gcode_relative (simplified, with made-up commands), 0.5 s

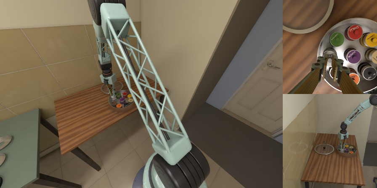R 833 -81 103, 0 0 -100, -83 -56 0, 14. Base. Camera 45 157 769, 59 -47 -65, -62 -78 0

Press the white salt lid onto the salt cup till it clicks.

G91 G1 X0.3 Y0.1 Z-29.5 A0.0 B0.0 C0.0 S0.2
